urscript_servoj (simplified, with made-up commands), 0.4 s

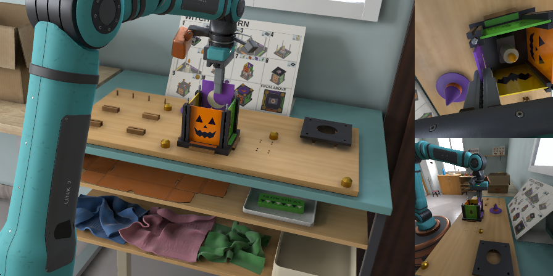R joints 8 12 91 0 77 -101, 766 -99 152, 0 0 -100, -100 -5 0, 2. Camera -422 -457 607, 86 27 -44, 33 -94 7
servoj([0.1391, 0.2022, 1.5851, -0.0026, 1.3501, -1.7590])
rq_move(250)

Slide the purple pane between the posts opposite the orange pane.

servoj([0.1392, 0.2122, 1.6420, -0.0017, 1.2816, -1.7594])
rq_move(255)
